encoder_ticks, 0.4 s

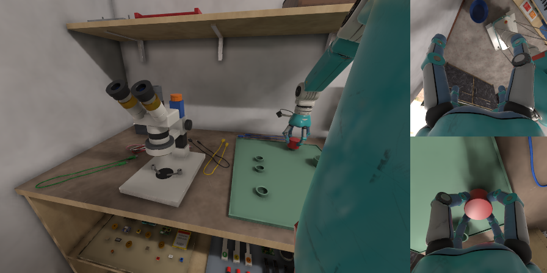R joints 36 94 -105 53 -26 47 -101, 182 -798 49, 0 0 -100, -78 -63 0, 42, tips 0 -29 123, 28 0 122, 0 27 123, -28 0 123. L joints 100 76 -58 103 -60 115 -16, 373 302 486, -5 1 -100, 28 -96 -2, 126, tips 0 73 123, 73 0 123, 0 -73 123, -73 0 123. Torso joints 533. Base. Head -53 24. Camera 132 -74 342, 55 -73 -41, -80 -61 0
2454,3116,852,2648,1754,2580,904,42,0,-29,123,28,0,122,0,27,123,-28,0,123,3181,2910,1392,3215,1368,3360,1866,126,0,73,123,73,0,123,0,-73,123,-73,0,123,533,0,0,2048,1449,2322

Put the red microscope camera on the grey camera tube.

2542,3212,845,2790,1629,2573,1011,27,0,-16,118,10,0,115,0,8,116,-9,0,115,3181,2911,1392,3215,1368,3360,1866,126,0,73,123,73,0,123,0,-73,123,-73,0,123,533,0,0,2048,1449,2322
